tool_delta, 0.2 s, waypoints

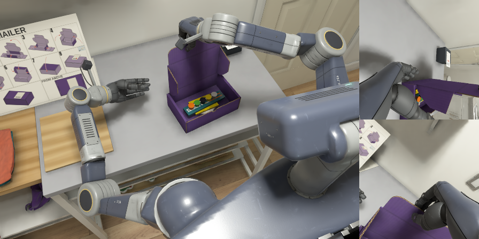R 7 639 719, -13 96 23, -46 -26 85, 2, tips 15 35 125, 21 51 125, 4 53 126, -13 52 122, -27 55 109. L -134 752 652, 99 3 10, 10 -64 -76, 96, tips 15 12 123, 21 -106 124, 3 -106 126, -13 -107 121, -27 -101 104. Base. Camera 1715, -2 83 56, 100 2 0

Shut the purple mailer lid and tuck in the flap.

R500494500500500500498t503522491i499488495m500496497r501495498l500496500 L500500500500499500500t500500500i500500500m500500500r500500500l499497499 B500500500
